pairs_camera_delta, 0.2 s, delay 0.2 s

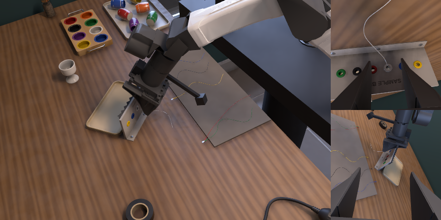R 86 -346 1009, -26 90 -35, -85 -38 -36, 75. L -39 -10 941, -45 52 72, -28 69 -67, 45. Camera 1547, -10 -66 -75

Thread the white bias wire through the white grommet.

R: position x=+0 y=+0 z=+0 rotation rx=+0.0 ry=+0.0 rz=+0.1 | L: position x=+31 y=-45 z=-62 rotation rx=-1.0 ry=+2.2 rz=+0.4 grip=+28
